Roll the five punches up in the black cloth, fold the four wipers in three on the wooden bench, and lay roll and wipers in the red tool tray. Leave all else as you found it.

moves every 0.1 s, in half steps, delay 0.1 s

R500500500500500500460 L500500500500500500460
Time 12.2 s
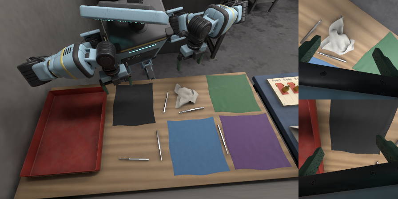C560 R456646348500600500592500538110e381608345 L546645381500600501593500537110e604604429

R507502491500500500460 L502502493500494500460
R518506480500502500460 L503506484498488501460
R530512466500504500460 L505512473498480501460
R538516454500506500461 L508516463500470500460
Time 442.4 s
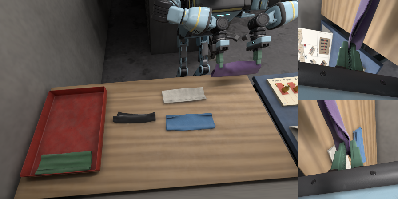C560 R590651382506561421504421439010e512602438 L642652386505562422495579562004e712608453

hold
B501499499
B503496498
B505493496
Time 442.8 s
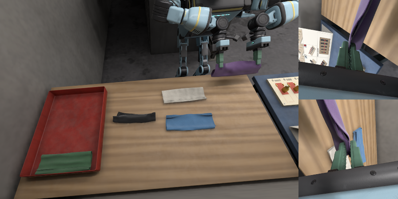C560 R590651382506561421504421439010e512602438 L642652386505562421495579562004e712608453

B507490494
B508487492
B510485491
B512482489
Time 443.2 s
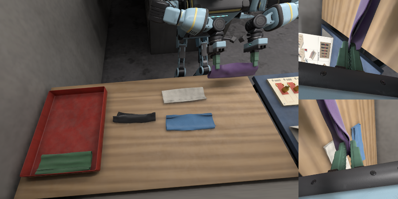C560 R583651379505561421503421439010e507602436 L636652382504562421496579562004e706608448

B514479488
B516477486
B517475485
B518473484
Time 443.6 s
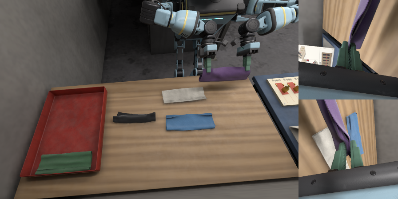C560 R569651373502561421501421439010e495602433 L622652374501562421499579562004e695608438

B520471482
B521468481
B522466480
B523465479
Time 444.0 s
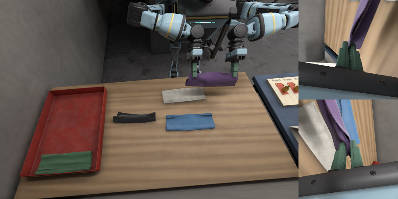C560 R549651366497561421498421439010e478602430 L601652364497562421502579562004e678608423

B524464478
B525463478
B525462477
B525461477
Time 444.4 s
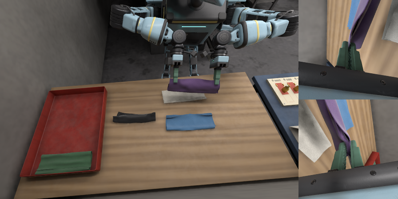C560 R523651358492561421494421439010e456602426 L575652353492562422506579561004e655608407

B526460477
L500500500 B526460476
B526460476
B526461476
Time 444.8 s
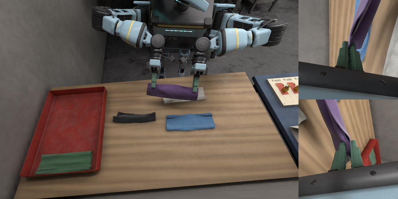C560 R494651352487561422489421440010e432602425 L546652343486562423510579561004e630608391

B526461477
B526462477
B525462477
B524463478
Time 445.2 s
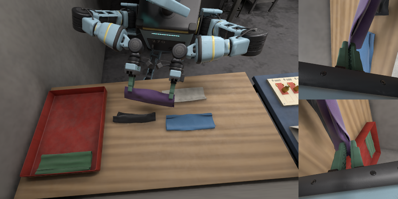C560 R465651347481561423485421441010e409602424 L516652334481562424515579560004e603608376

B523464479
B523466480
B522468480
B521470481
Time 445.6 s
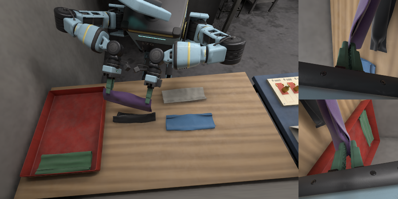C560 R438651345476561425481421442010e387602426 L488652329476562425519579559003e578608365

B519471483
B517473485
B516476486
B515478486
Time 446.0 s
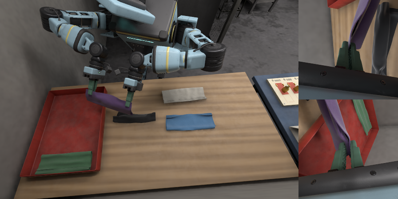C560 R416651345472561426478421443010e370602428 L465652326472562427522579558003e557608357

B513481488
B511483490
B510486492
B508489493
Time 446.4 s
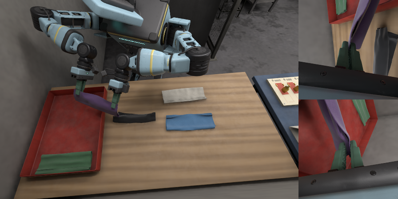C560 R401651345469561427476421444010e358602430 L449652325469562428524579557003e542608353

B506492495
B504494497
hold
hold
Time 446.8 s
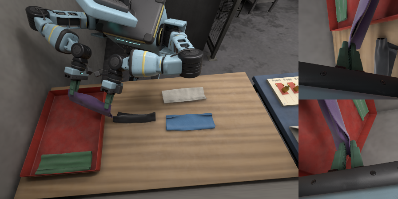C560 R394651345468561428475421444010e352602431 L442652324468562428525579557003e535608350

hold
hold
hold
hold
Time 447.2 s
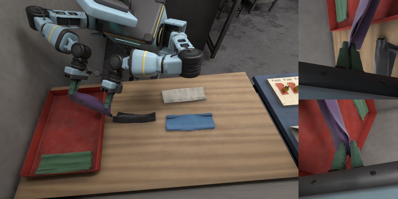C560 R395651345468561428475421444010e352602431 L443652324468562428525579557003e536608351

R499500479500496500500 L501500485500496500500
R496500455500492500500 L503500467500492500500
R491502431498488501500 L499502451498488501500
R487500418498486501500 L494500443498486501500
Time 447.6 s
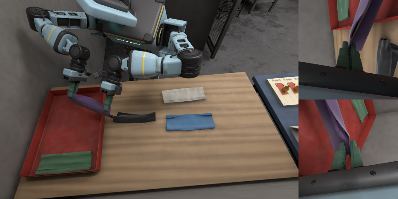C560 R394651341470561427477421443010e353603430 L443652321470562427523579557003e535608350

R480500416498484501500e511518477 L489500442498486501500
R477500419496484501500e511514479 L486502445498484501500
R475502422496484501500 L484502451496484501500
R472502425496484500500 L479500454496484500500
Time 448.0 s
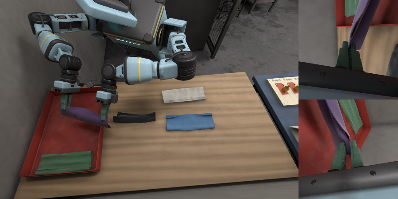C560 R390651323478560423484420442010e355607425 L441652308478561424516579559003e529610349

R468502431496482500500 L475502460496484500500
R462500433496482501500 L468502465496484501500
R450502435496480501500 L455502470496482501500
R440504435496478500500 L442502475496478501500
